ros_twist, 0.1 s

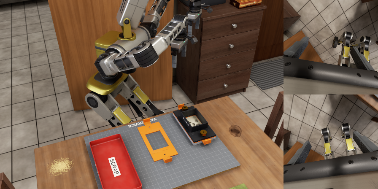R 341 12 189, 0 0 -100, 0 -100 0, 110. L 291 352 195, 0 0 -100, 0 -100 0, 110. Base. Camera 839 -1225 968, -41 69 -60, 88 48 -5

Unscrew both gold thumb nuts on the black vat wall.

right_twist: {linear: {x: 0.000, y: 0.000, z: 0.000}, angular: {x: 0.00, y: 0.00, z: 0.00}}
right_gripper: {position: 0.110}
left_twist: {linear: {x: 0.000, y: 0.000, z: 0.000}, angular: {x: 0.00, y: 0.00, z: 0.00}}
left_gripper: {position: 0.110}
cmd_vel: {linear: {x: 0.136, y: -0.008}, angular: {z: -0.63}}
